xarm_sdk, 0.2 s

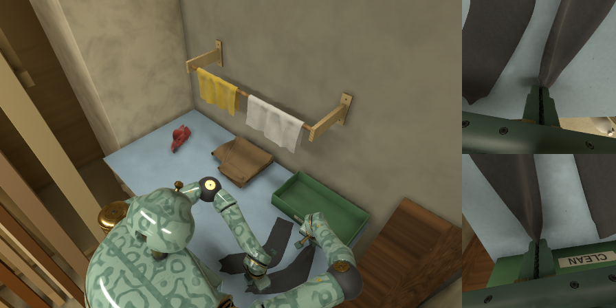R 581 -233 61, 22 -2 -98, 4 100 -1, 3. L 292 -148 59, 1 -1 -100, -35 -94 1, 3. Base. Camera -57 -355 1158, 53 47 -70, 65 -76 -2
right.set_servo_cartesian([581.0, -233.0, 60.8, -179.6, 12.5, 178.0])
right.set_gripper_position(27)
left.set_servo_cartesian([292.5, -147.9, 59.1, 179.6, -0.5, -20.2])
left.set_gripper_position(25)
base.move(0.0, 0.0, 0.0)

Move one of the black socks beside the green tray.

right.set_servo_cartesian([582.0, -228.4, 94.9, -179.6, 12.3, 177.9])
right.set_gripper_position(17)
left.set_servo_cartesian([293.6, -144.6, 93.4, 179.8, -0.2, -20.3])
left.set_gripper_position(24)
base.move(0.0, 0.1, 0.0)
